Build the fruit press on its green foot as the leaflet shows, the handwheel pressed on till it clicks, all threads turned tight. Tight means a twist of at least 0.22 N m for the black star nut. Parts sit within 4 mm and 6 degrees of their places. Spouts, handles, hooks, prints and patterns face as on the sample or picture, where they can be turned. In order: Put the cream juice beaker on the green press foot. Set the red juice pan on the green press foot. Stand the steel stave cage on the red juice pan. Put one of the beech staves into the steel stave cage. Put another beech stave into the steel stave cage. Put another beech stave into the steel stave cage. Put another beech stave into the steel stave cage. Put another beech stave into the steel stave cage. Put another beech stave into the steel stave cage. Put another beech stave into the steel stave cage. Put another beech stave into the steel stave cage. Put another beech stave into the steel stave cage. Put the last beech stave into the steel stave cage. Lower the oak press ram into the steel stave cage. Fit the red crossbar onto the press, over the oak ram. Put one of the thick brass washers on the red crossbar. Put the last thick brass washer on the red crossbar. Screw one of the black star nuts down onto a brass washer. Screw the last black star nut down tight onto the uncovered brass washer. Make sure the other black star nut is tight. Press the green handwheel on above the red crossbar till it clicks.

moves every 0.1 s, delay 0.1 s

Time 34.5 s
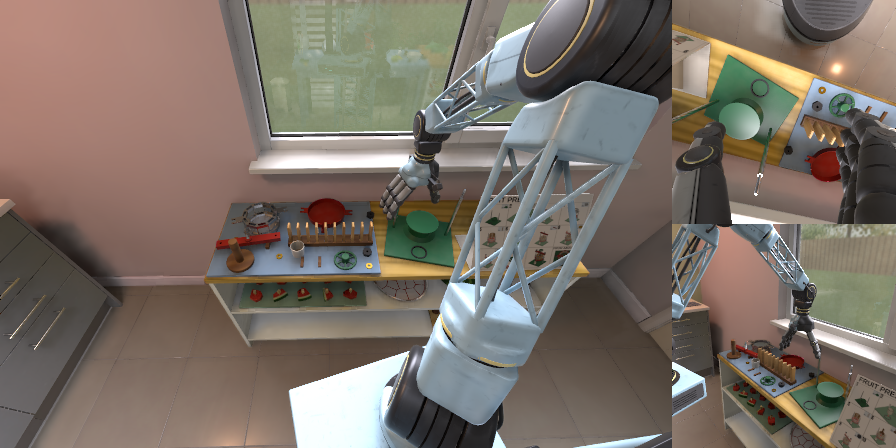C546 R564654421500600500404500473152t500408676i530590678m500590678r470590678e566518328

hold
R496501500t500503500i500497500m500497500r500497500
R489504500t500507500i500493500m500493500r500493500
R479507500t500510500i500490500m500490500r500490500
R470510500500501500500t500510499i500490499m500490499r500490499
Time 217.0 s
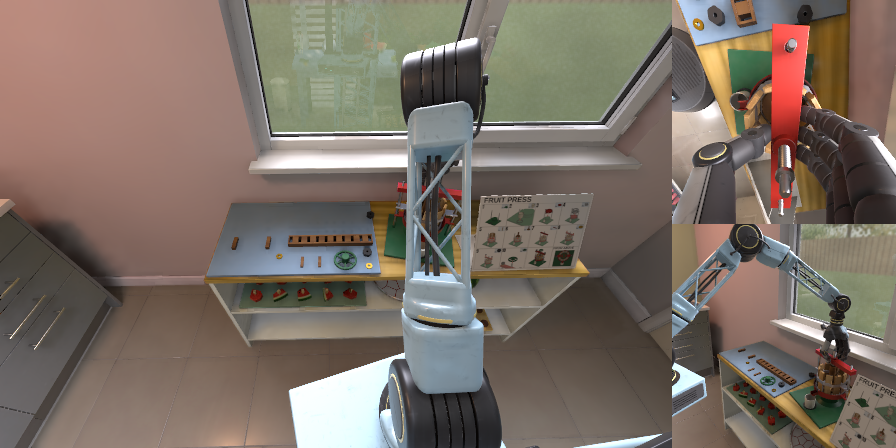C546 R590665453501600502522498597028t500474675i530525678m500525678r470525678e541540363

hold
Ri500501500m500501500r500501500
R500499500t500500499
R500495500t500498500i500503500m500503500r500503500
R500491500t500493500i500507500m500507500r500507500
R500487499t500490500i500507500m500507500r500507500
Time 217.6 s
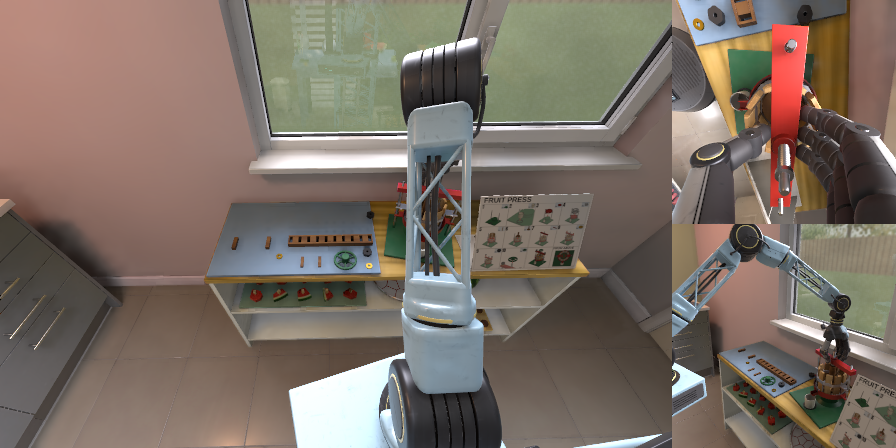C546 R590664453501600502522498597033t500471676i530527678m500528678r470528678e541540362

R500486500t500492500
R500487500t500497500
R500491500
R500495500
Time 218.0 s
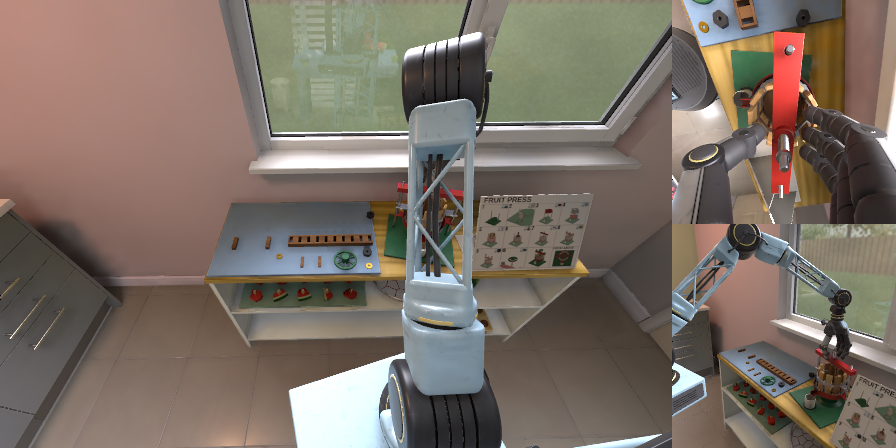C546 R590659453501600502522498597048t500463676i530534678m500534678r470534678e541538360

hold
hold
hold
Rt500497501i500505501m500503501r500505501
Rt500484505i500520503m500516504r500520503
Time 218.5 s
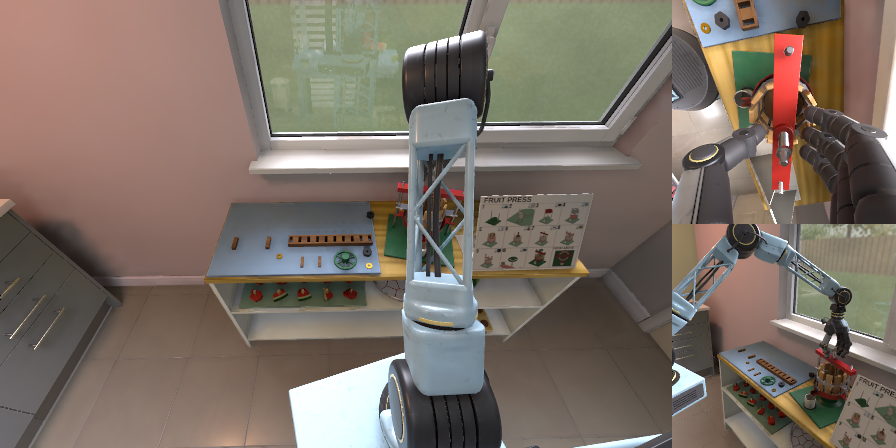C546 R590657453501600502522498597048t500463676i530534678m500534678r470535678e541538360

Rt500464505i500552500m500536504r500552500
Rt500452500i500578482m500547500r500578482
Ri500566477m500540496r500565477
Rm500523495
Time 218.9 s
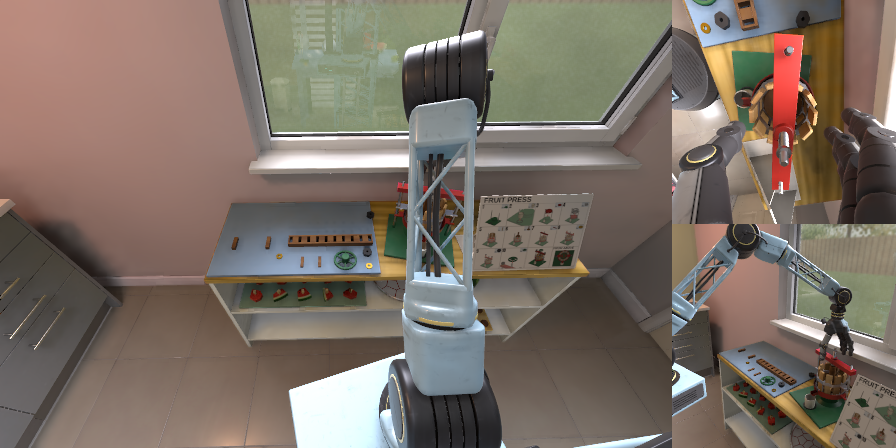C546 R590657453501600502522498597126t500426681i530599674m500576682r470599674e541538360

Rt500486496i500515488r500515489
Rt500492497r500507494
Ri500503497
R500497500t500502499m500497500
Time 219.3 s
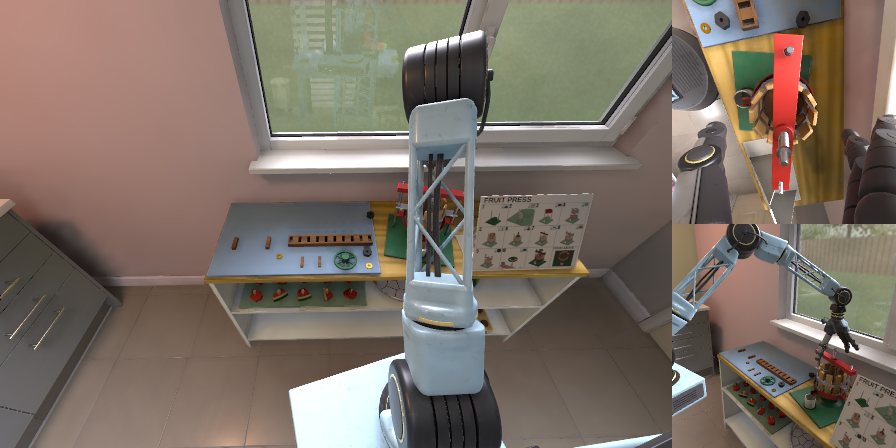C546 R590657453501600502522498597152t500408677i530620661m500590678r470624658e541538360

R500491500t500506499m500493500
R499483500t500509500m500490500
R498476499t500510499m500490499e495493493
R489478497500497500500t500510500m500490500
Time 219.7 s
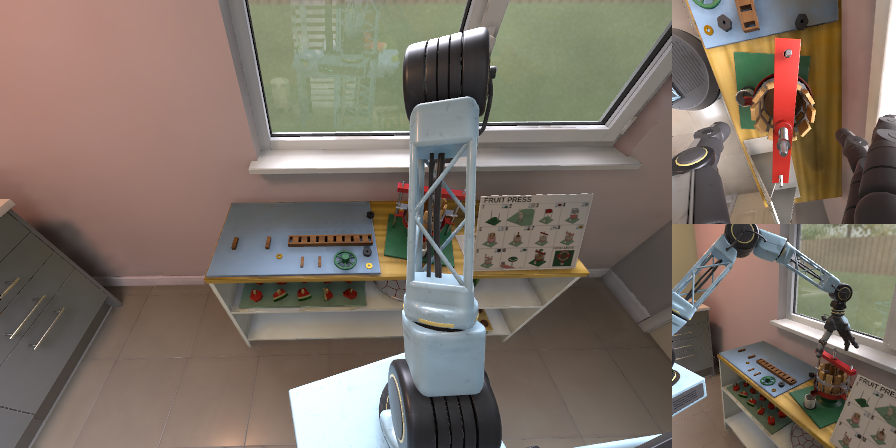C546 R590652453501600502522498597142t500416676i530621660m500581679r470620661e540536359

R474488494500492500500t500508500m500490500
R462498491499489500500t500507500m500490500
R458504490499487500500t500506500m500489500
R457509490499487500500t500506500m500489500
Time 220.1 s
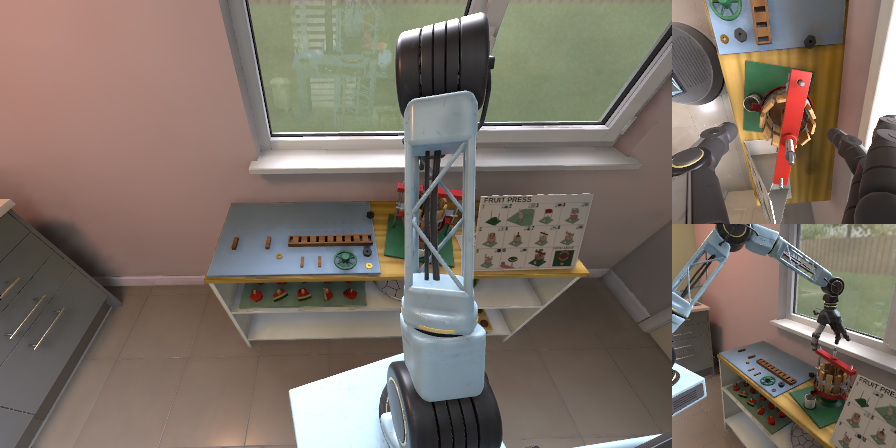C546 R578648450501600502510498599120t500426676i530621660m500569678r470620661e536532353

R457510490499487500500t500507500m500489500
R457512490500487500500t500508500m500489500
R458514490500487500500t500508499m500489500
R460517490499488500500t500509499m500488498
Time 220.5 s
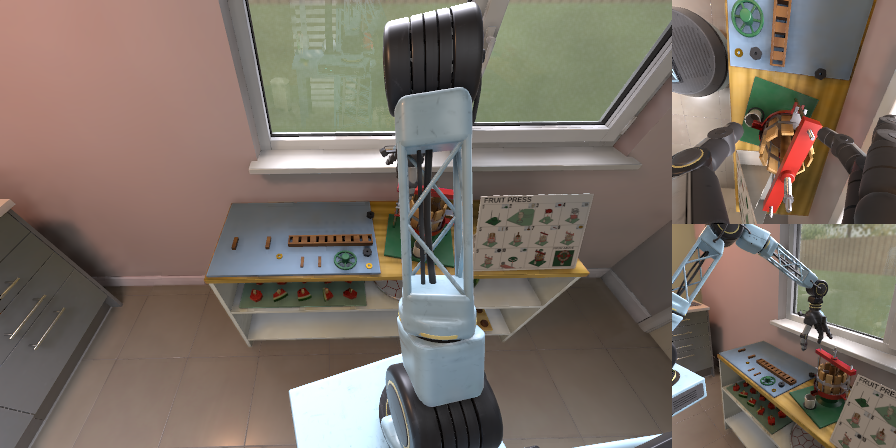C546 R559653446501600502490499599099t500433677i530621660m500555678r470620661e530528349

R461519491499488500500t500509500m500488493
R461520491500488500500t500509500m500488488
R461520490500488501500t500509500m500490485e485501499
R461520490500488501500t500509500m500491489e485503500
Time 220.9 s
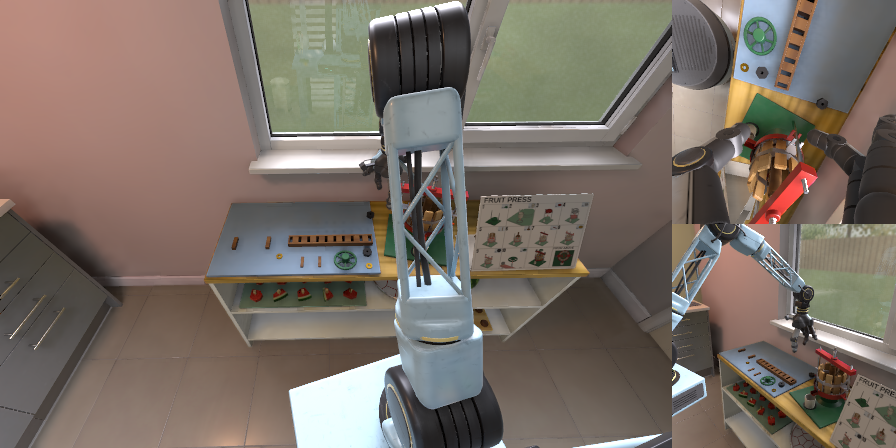C546 R542661442501600501472499596073t500443676i530621660m500539669r470620661e524528347

R461520491500489500500t500509497m500491494
R462520491500489500500t500510492m500491498
R461520491500488500500t500511487m500497499
R461520491499488500500t500511484m500496499
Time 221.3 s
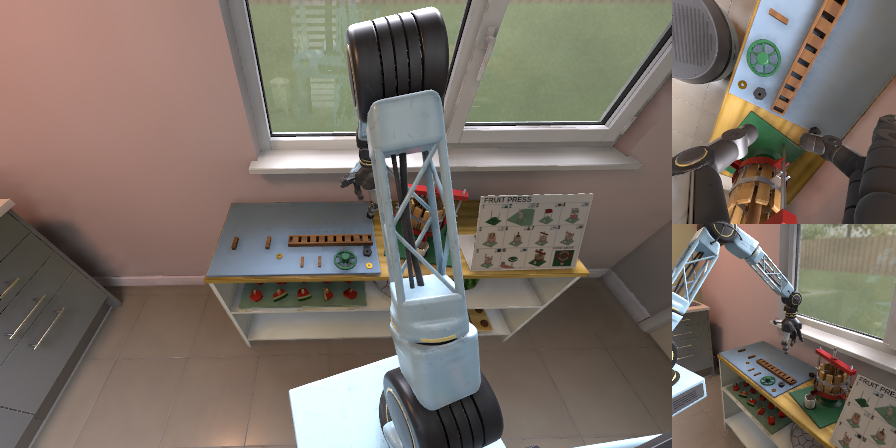C546 R525670438501600501456500590050t500455671i530621660m500528661r470620661e518529347

R461519490500488501500t500510489
R461520490500488501500t500509494m500498500
R462520490500488500500t500507498
R461520491500488500500t500501502i500503497
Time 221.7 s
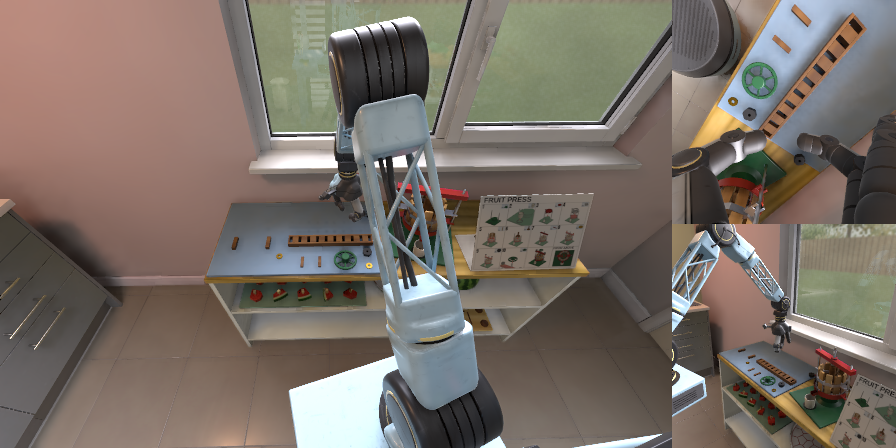C546 R508679434501600501440500580035t500468657i530622660m500526660r470620661e512531349

R461520491500489501500i500501499m500490496r500503497
R461520491500489501500t500503500i500505496m500499500r500505496
R461520491500488500500t500504499
R461520491500488500500i500504497m500505502
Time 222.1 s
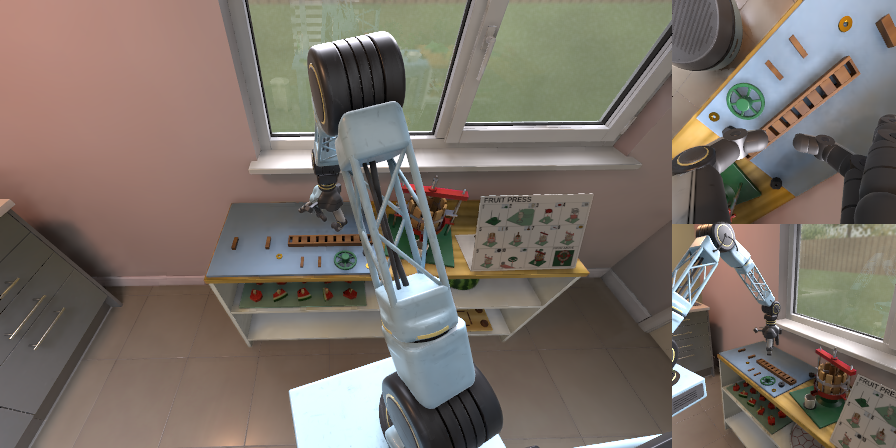C546 R491688430500600500427500568029t500469659i530623659m500522659r470621661e506535351

R461520490500488500500
R462520491500488501500e480512504
R461520490500488501500e479513504
R461520491500488500500e481514504
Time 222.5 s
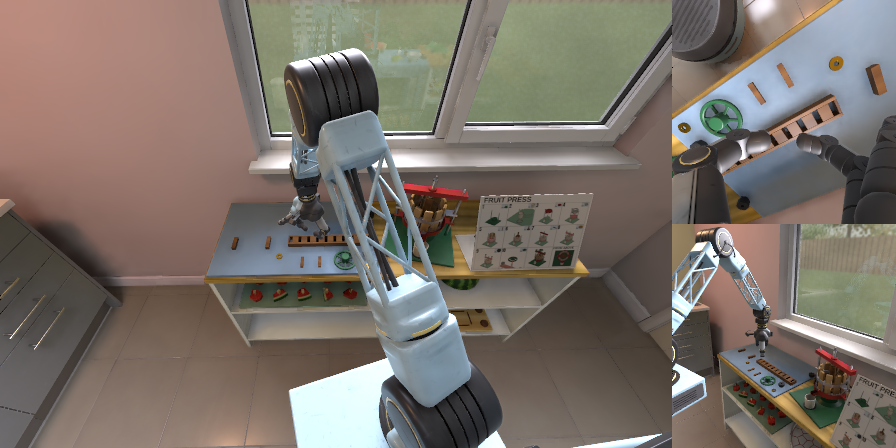C546 R474697427500600500415500553030t500472658i530624658m500525660r470623659e497541353

R462520491500488500500r500502498e482516505
R461520490500489501500e481516504
R462520490500489501500
R464519491500489501500
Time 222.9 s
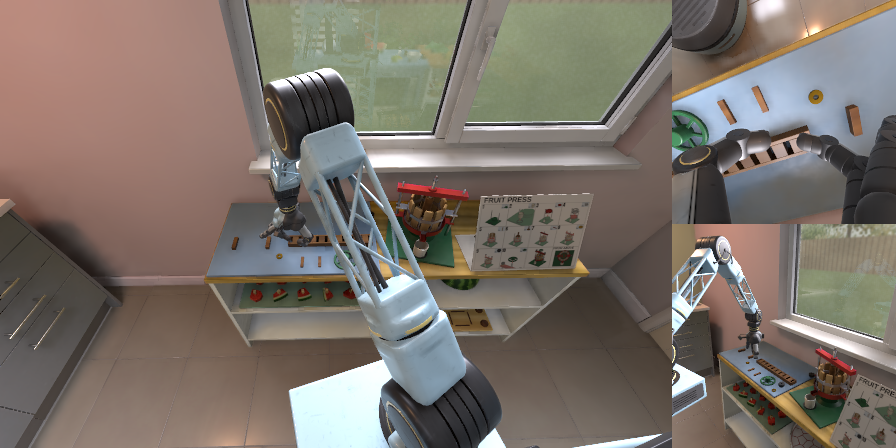C546 R457706423500600500407500538030t500472658i530624658m500526660r470623659e488548355

R468518493500490500500r500503497
R476517495500492500500
R483517496500495501500
R491515498501498501500
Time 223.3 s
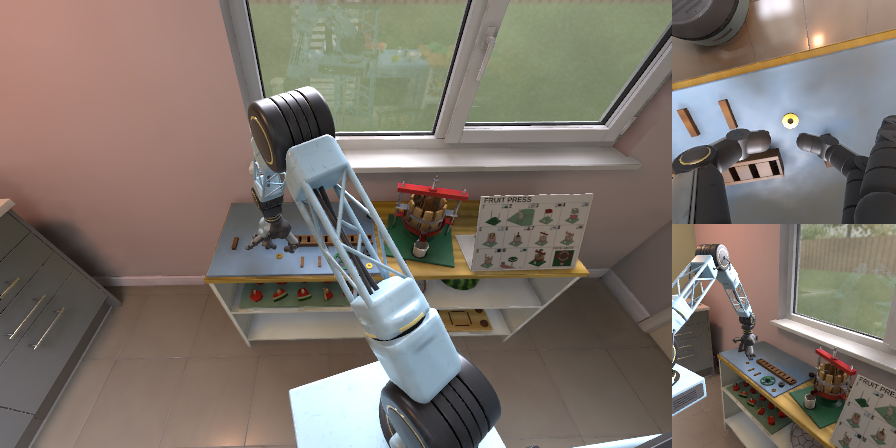C546 R444714420501600499403501524030t500472658i530624658m500526660r470622659e481555357

R496511499501499501500
R499506499
hold
R501500500500500500500
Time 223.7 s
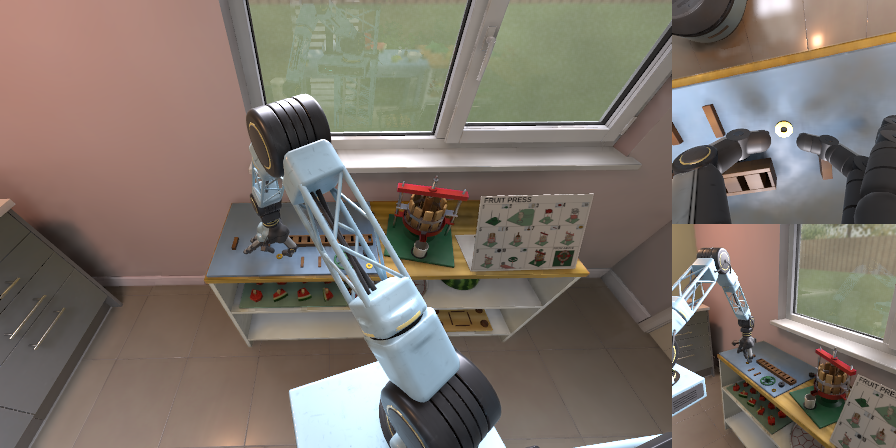C546 R442718419500600500403500523030t500472658i530624658m500526660r470622659e479558358

hold
R500500500
R500502500
R500507500
R500510500
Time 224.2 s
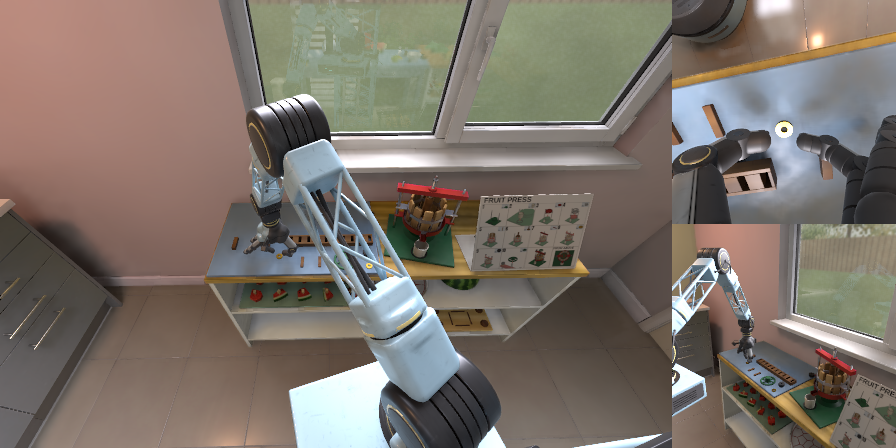C546 R442719419500600500403500523030t500472658i530624658m500526660r470622659e479559358

R500511501
R500509500
R500508500
R500505500
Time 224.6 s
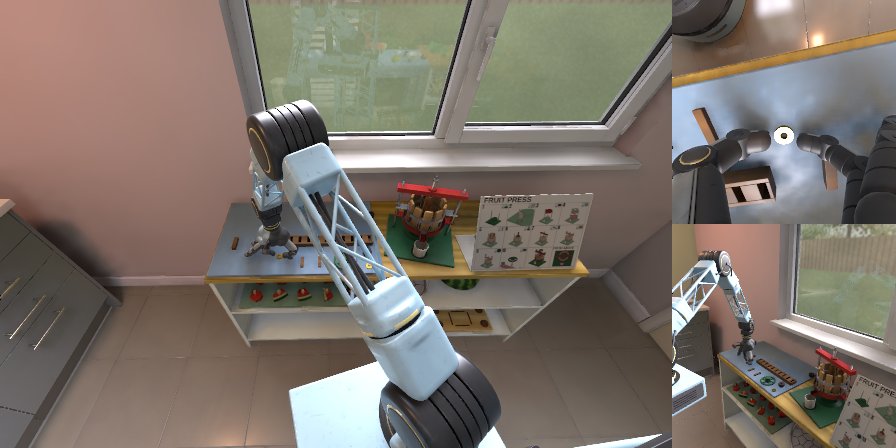C546 R442723419500600500403500523030t500472658i530624658m500526660r470622659e478562360

hold
hold
Rt500503500m500497500r500502498
Rt500505500m500495500
hold
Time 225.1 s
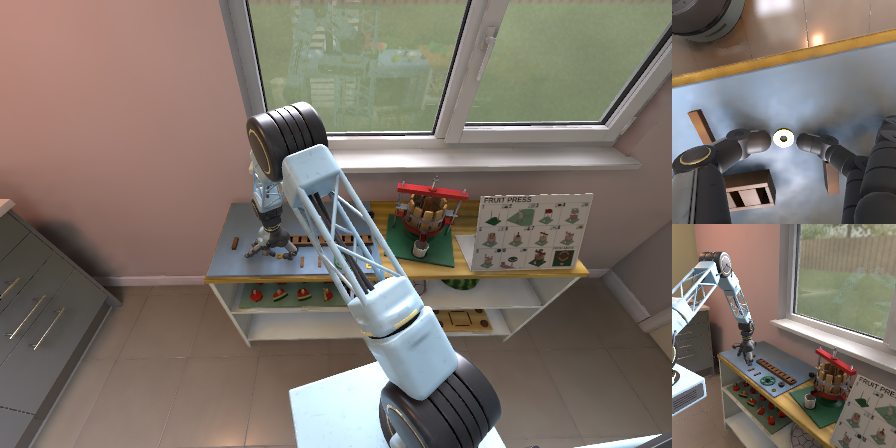C546 R442724420500600500403500523028t500473658i530624658m500524660r470622660e478562360

Rm500496500
Rt500503500m500496500
Rm500496500
Rt500499500m500499500
Rt500500499i500499501m500497499r500501499
Rt500501499i500495504m500496498r500497502
Rt500503499i500492507m500495498r500494505
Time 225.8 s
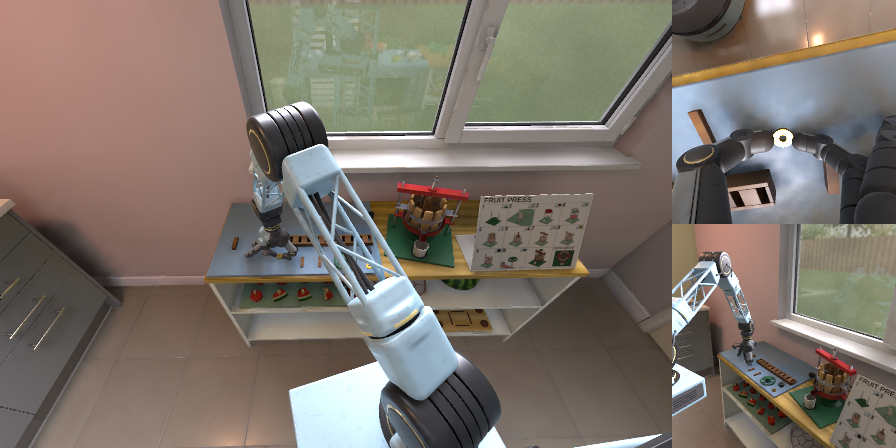C546 R442724420500600500403500523020t500476657i530623658m500519660r470621660e478562360

Ri500492507r500493505
R501501500i500492506r500494505
Rt500503499r500494504
Ri500495504
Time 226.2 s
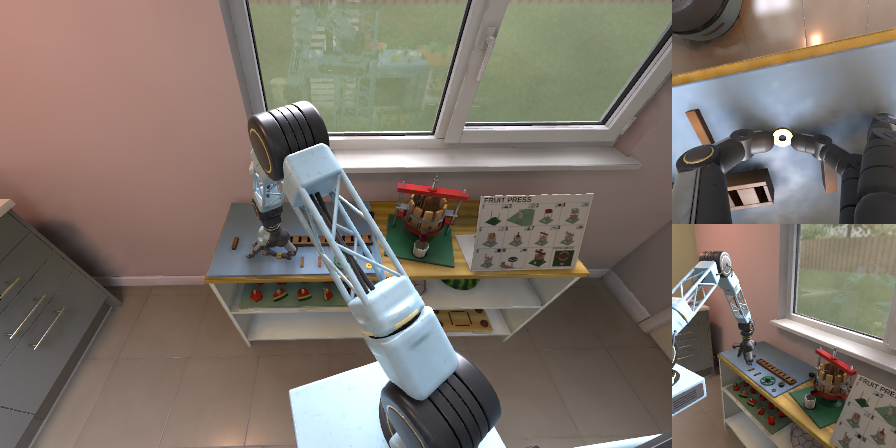C546 R441724420499600501403498523018t500476658i530615665m500518659r470616665e478562360

Rt500504499m500496499r500496503
hold
hold
hold
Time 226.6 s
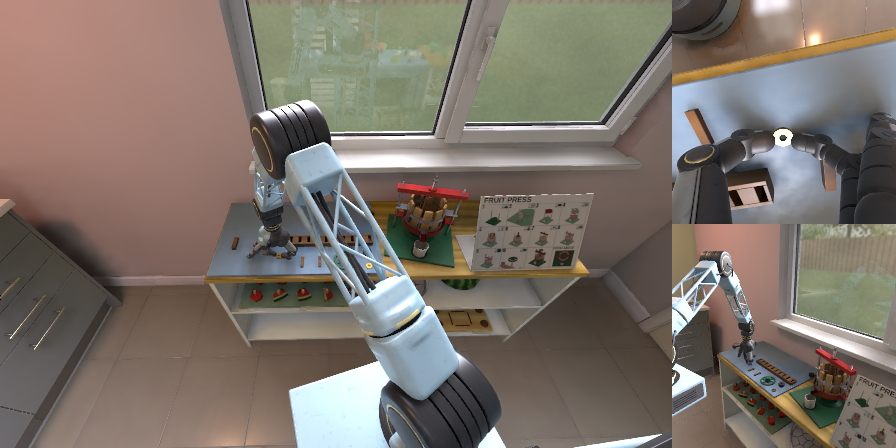C546 R442724420498600501403498523018t500477658i530614666m500519660r470614666e479562361

R502500499
R502496499
R501493499
R500491499
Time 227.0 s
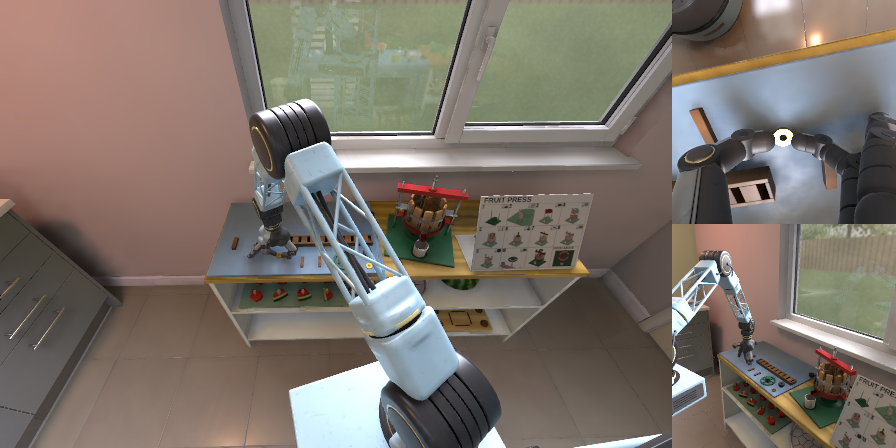C546 R442722420499600500403499523018t500477658i530612667m500519660r470611669e479561360

R500488500
R502484501
R508479503
R518475506
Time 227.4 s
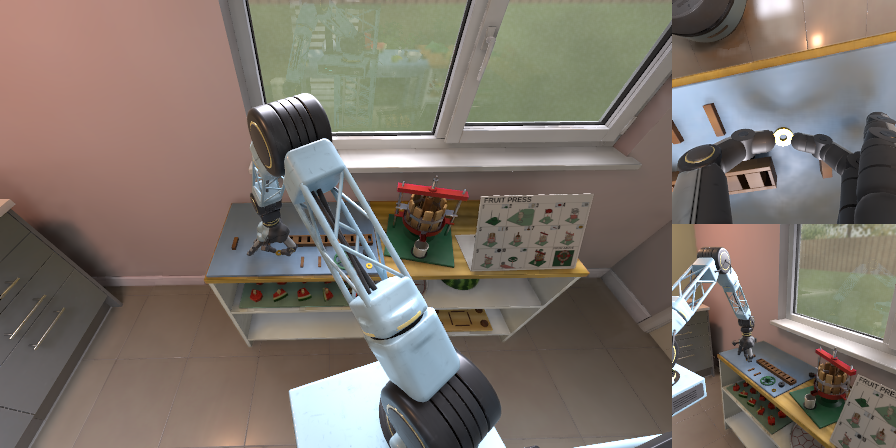C546 R443717420500600500403500523018t500477658i530612668m500519660r470610669e480558358

R530473510
R539474514
R545475516499501500500
R546476517e527484500
